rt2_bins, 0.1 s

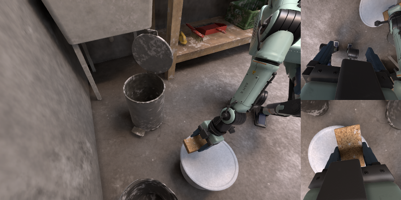R 487 -309 273, 23 -32 -92, -74 -67 5, 61. L 360 -54 599, 0 0 -100, 0 -100 0, 94. Camera 798 -385 919, -56 -29 -78, -41 91 -4

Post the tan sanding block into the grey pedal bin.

0 124 111 136 125 129 123 116 128 128 128 128 128 128 0
